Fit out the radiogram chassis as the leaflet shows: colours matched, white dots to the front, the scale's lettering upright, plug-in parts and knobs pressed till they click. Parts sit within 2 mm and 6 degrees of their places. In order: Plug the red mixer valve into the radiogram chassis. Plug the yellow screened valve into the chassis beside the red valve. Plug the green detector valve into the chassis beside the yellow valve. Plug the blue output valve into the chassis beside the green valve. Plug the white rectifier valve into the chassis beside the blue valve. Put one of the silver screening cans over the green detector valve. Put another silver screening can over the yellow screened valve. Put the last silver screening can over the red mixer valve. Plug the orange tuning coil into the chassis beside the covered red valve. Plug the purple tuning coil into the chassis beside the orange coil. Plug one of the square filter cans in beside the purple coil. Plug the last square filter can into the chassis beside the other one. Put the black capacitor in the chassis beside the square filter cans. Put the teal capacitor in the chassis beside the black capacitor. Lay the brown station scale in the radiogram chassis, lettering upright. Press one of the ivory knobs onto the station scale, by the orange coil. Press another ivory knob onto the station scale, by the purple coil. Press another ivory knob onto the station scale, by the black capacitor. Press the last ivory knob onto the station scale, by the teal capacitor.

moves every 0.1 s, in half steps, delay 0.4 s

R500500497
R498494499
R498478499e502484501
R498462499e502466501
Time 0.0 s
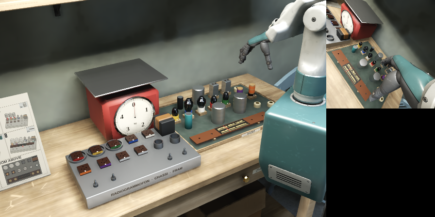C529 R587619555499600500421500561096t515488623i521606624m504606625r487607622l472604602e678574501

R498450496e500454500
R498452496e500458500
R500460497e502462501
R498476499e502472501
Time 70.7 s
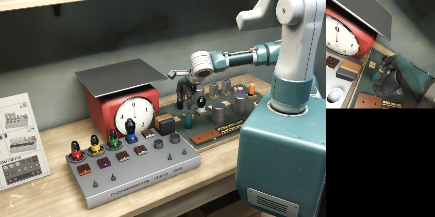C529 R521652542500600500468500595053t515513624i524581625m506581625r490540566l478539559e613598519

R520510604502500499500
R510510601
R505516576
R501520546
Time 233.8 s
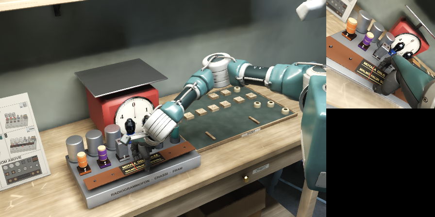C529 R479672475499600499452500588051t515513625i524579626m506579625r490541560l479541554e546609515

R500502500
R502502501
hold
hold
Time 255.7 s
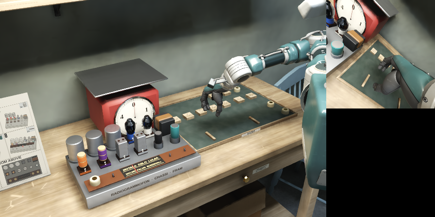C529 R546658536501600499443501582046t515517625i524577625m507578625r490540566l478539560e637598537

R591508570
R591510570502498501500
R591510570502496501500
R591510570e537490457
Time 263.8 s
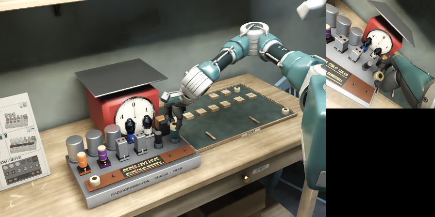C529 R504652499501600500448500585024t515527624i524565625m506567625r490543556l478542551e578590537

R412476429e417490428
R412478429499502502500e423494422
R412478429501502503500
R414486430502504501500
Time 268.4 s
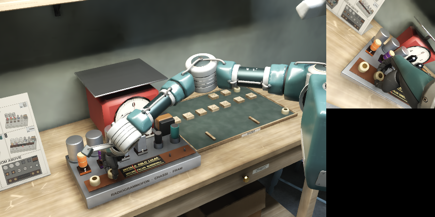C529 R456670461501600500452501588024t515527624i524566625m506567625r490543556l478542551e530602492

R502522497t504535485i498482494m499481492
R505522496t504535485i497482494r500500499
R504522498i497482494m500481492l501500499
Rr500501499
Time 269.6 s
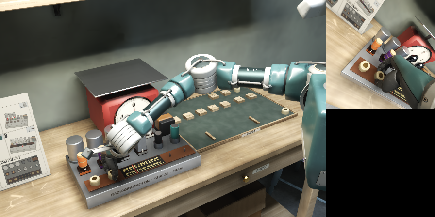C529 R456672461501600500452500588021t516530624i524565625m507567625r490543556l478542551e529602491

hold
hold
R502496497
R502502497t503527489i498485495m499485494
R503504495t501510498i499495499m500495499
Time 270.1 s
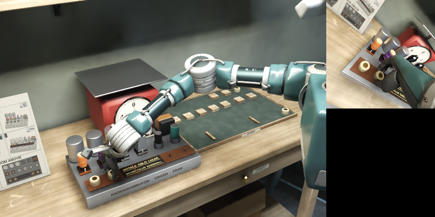C529 R456671461502600500452501588022t516530624i524566625m507567625r490543556l478542551e530602491

Rt500499500i500501500m500501500
Rt500499500i500502500m500501500
R502504497t500498500i500502500m500502500
Rt500498500i500502500m500502500
Rt500493500i499505500m500505500r500499501l500499501
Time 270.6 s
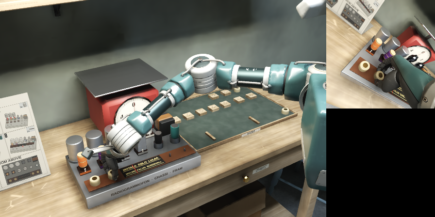C529 R456672461501600500452500588023t516529624i524566626m506568626r490543556l478542551e530602491

Rt500491500i499509499m500509499r500500503
Ri499510499m500509499r500499505l500499504
Ri499508500m500505500r500497505l500499504
R501494498m500500501r500498505l501499506
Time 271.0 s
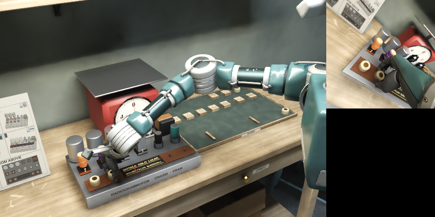C529 R456672461501600500452501588028t516527624i525569626m506571626r490543556l478542551e529602491

R501468498t499499500i500498500m500498500r500499504
R501436498i501496500m500497500l501499504
R503406499i501496500r500500502l500500502
R508396502t500498500i500499500m500499500r500500502e506442510
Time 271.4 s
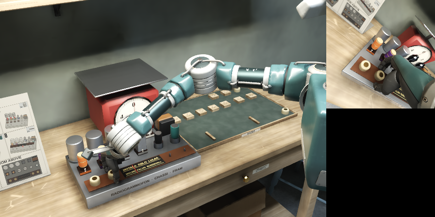C529 R456672461502600500452501588046t516518624i523580625m506580625r490541561l478540555e529602491

R529408517500498500500m500501500
R557434534500492500500m500501500
R582472551500488500500
R593498560500486500500
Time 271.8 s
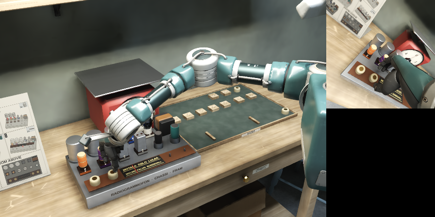C529 R457658461501600500452501588044t515518624i524576625m506577625r490540565l479539559e530597493

R597514560498486499500e574498591
R598514558498486499500e582500586
R596512557501486498500e586502579
R597512560501488498500e593504574
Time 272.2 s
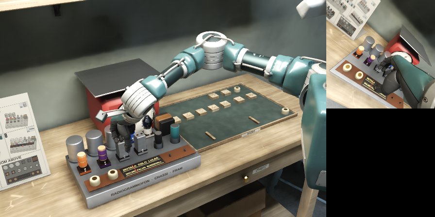C529 R469648469501600500447500585046t515516624i523577625m506577625r490540566l479539560e537588505

R597512560501488498500
R598514558499486497500
R595512559498486499500
R597512560500486500500
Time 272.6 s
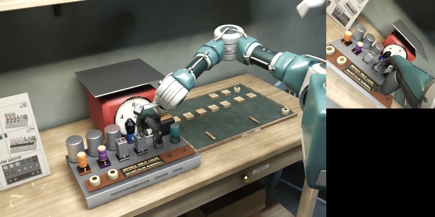C529 R488650482500600500439500579046t515516624i523577625m506577625r490540566l479539560e554588523

R597512560500486500500
R596512557500486500500
R595514559500486500500
R595514559500486500500
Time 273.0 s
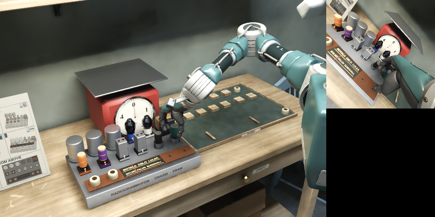C529 R507653495501600500432501573046t515516624i523577625m506577625r490540566l479539560e576590536

R595512559500486500500
R595512559500488500500
R594512561500488500500e667532441
R594512561503486499500e661534426
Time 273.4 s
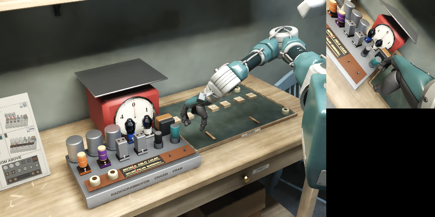C529 R527656508500600500425500566046t515516624i523577625m506577625r490540566l479539560e607596542

R594512561502486501500
R596512562500486500500
R595512563500488500500e609498407
R595514563501486498500e586488414
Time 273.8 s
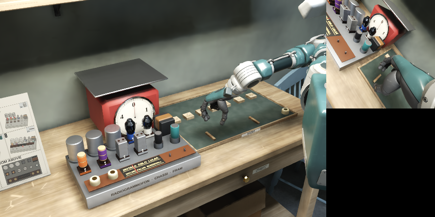C529 R546659520500600499419501558046t515516624i523577625m506577625r490540566l479539560e641601535

R595516563501486498500e573480420
R595514563501486498500e554474432
R593514562501488498500e541480443
R593514562503486499500e531488451
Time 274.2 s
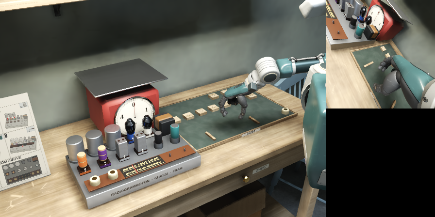C529 R566662533500600499414500550046t515516624i523577625m506577625r490540566l479539560e667604517

R593514562500486500500e525504459
R595516563500486500500e517520468
R593514562501486498500e513530475
R593516562501486498500e503538488
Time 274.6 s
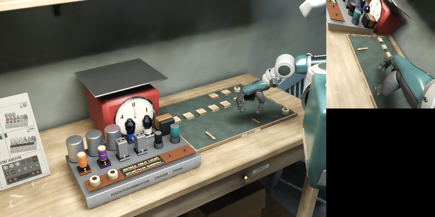C529 R586665546500600500409500542046t515516624i523577625m506577625r490540566l479539560e679600503

R592514561501486498500e498540496
R593514562499486497500
R593514560499486497500
R586514558501486498500
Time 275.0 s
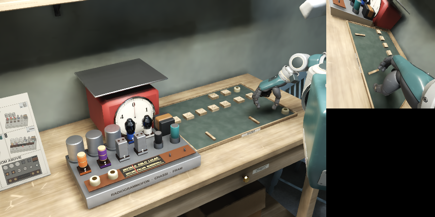C529 R605668559500600500405500533046t515516624i523577625m506577625r490540566l479539560e684603495

R565520543501490498500
R539522525501494498500
R515516509
R503504502501498498500
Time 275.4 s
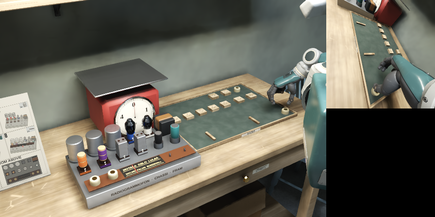C529 R625671572499600499403500523046t515516624i523577625m506577625r490540566l479539560e683610495

hold
hold
R497500498
hold
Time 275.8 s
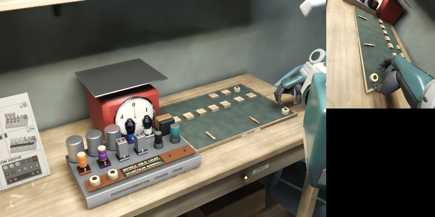C529 R632674577499600500402499519046t515516624i523577625m506577625r490540566l479539560e681613498

R494500499
R493500500
hold
R497500498
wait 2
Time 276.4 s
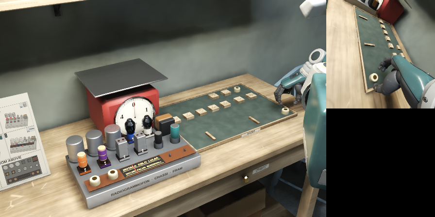C529 R632674577500600500402500519046t515516624i523577625m506577625r490540566l479539560e680613498

hold
hold
hold
hold
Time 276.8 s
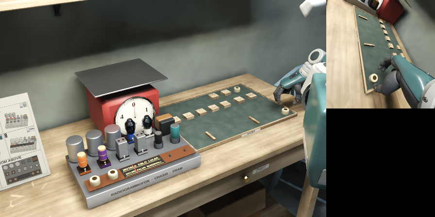C529 R632674577500600500402500519046t515516624i523577625m506577625r490540566l479539560e680613499

R497498498
R497502498
R496522500
R495544501t500503500i500498500m500497500
R496548502t500505500i500496500m500495500
R497536501m500495500
R498518496t500504500i500496500m500495500
R498506496t500503500i500496500m500495500
Rt500503500i500496500m500495500
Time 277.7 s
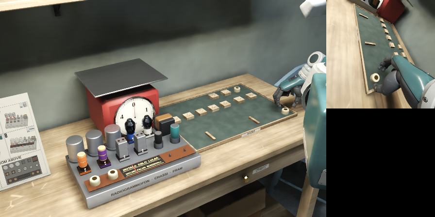C529 R631679577500600500402500519045t515516624i523577625m506577625r490540566l479539560e679615499

Rt500503500i500496500m500495500
Rt500503500i500496500m500495500
R498498499t500504500i500496500m500495500
Rt500499500i500496500m500500499
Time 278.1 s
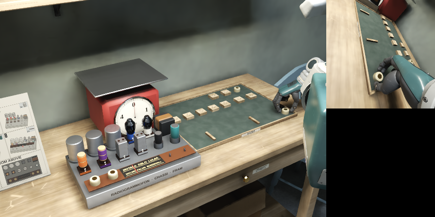C529 R631684577500600500402500519034t515522624i523571625m506570625r490540566l479539560e679617500

Ri500496500m500501499
Rt500502500i500501500m500498499
Rt501509499i500500499m500495500r500500499l500500499
R497498498t501513498i500498499m500493499r500500497l500500497
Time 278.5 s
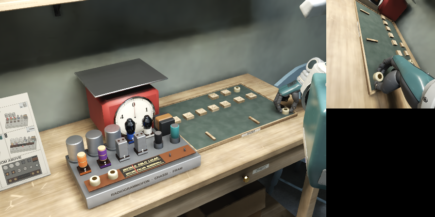C529 R631684577500600500402500519028t515523624i523566625m506566626r490540566l479539560e679617500

R488486493t501510498i500496499l501500497
R475474487500504500500t500509498r500500497
R447470471500510500500r500500497l501501498
R420474455500514500500t500510498l500500498
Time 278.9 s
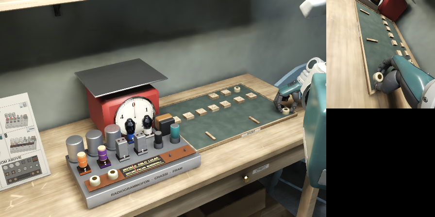C529 R631684577500600500402500519027t515523625i524566625m507566625r490540566l479539559e679617500

R402476446500516500500r500500497l500500498
R398476444500518500500i499496499m499493497r500500497l500500498
R398476444501518503500t500512497l500501498
R397478443501518503500t500513497i499495499m499492497r499501497l500501498
